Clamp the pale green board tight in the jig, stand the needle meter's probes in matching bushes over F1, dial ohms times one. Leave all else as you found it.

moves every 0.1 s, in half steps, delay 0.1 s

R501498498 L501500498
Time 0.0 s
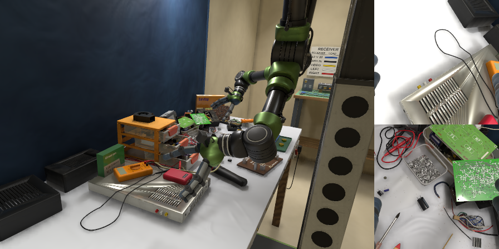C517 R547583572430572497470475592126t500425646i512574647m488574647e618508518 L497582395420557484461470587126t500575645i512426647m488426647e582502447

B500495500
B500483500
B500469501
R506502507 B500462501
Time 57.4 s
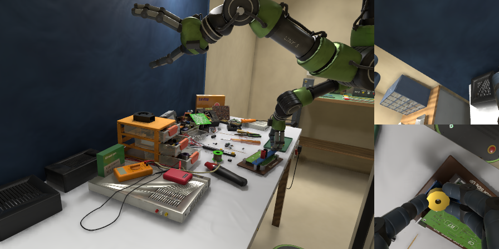C517 R605605507499600499484499401014t500483644i512515646m488515646e676506496 L476496408401509514515583553126t500575645i512426647m488426647e609508398

R503498497499654497500
R503498497499654497500
R502498496499654497500
R502498496499654497500
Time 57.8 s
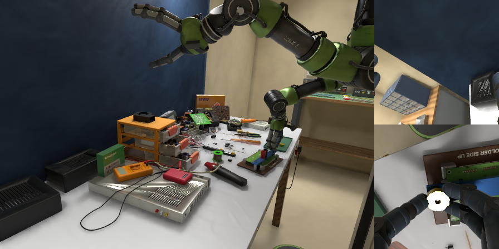C517 R605605507498600500422499437014t500483644i512515646m488515646e668507495 L476496408401509514515583553126t500575645i512426647m488426647e609508398

R502498496497654497500
R502498496496654498500
R499498497496654498500
R499498497498652499500
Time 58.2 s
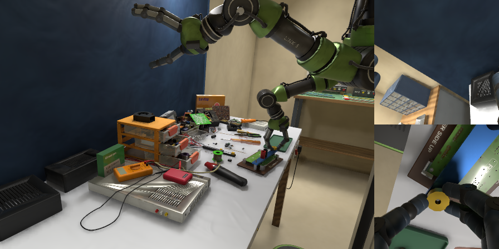C517 R606605507499600500401499515014t500483644i512515646m488515646e663508495 L476496408401509514515583553126t500575645i512426647m488426647e609508398

R499498497498652499500
R499498497498652499500
R499498497498654499500
R498498499498654499500
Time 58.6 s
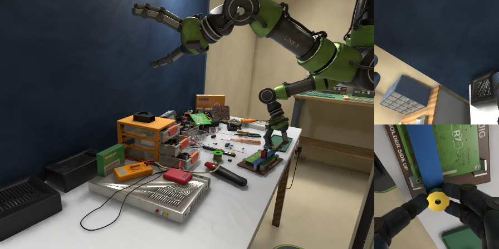C517 R605605507500600500453500588014t500483644i512515646m488515646e668507493 L476496408401509514515583553126t500575645i512426647m488426647e609508398

R498498499500654500500
R498498499500654500500
R498498499500652500500
R500498500499652502500
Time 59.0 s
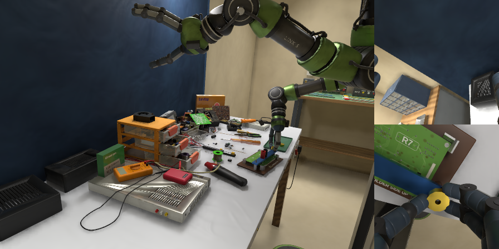C517 R605605507501600500534499594014t500484644i512515646m488515646e677506487 L476496408401509514515583553126t500575645i512426647m488426647e609508398

R500498500501648503500
R502498501501636503500
R502498501501620503500
R502498501501584503500t500514495i500488496
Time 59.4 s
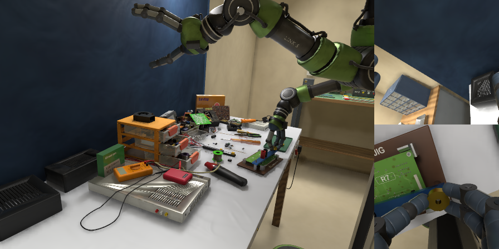C517 R605605507501600500591499542014t500484644i512515646m488515646e688503484 L476496407401509514515583553126t500575645i512426647m488426647e609508398

R500498500
hold
hold
Rt500513495i500488496m500490497
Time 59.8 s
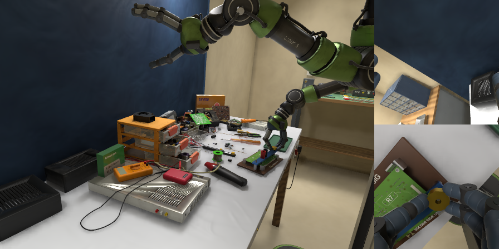C517 R605605507500600500599500516014t500484644i512515646m488515646e690503485 L476496408401509514515583553126t500575645i512426647m488426647e609508398

Rt500512495i500489496m500491497
Rt500506498i500494498m500495498
Rt500500501i500499500m500499500
R502498501499500502500t500498500i500501500m500501500
Rt500497500i500502500m500502500
hold
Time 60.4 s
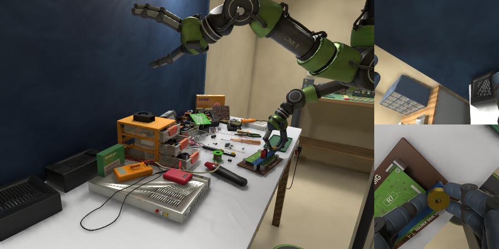C517 R605605507500600500599500516017t500482645i512517647m488516646e690503485 L476496408401509514515583553126t500575645i512426647m488426647e609508398

hold
Rt500501500i500501500
hold
R503498499500486500500t500499500i500502500m500503500
R503496499500458500500m500503499
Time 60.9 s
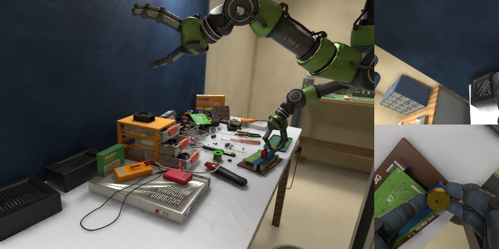C517 R605605507500600500599500515020t500481645i512519647m488518646e690503485 L476496407401509514515583553126t500575645i512426647m488426647e609508398

R503494499500422500500
R501492498500388500500t500499500i500502500m500502500
R499492497500364500500t500499500
R501494498499350502500
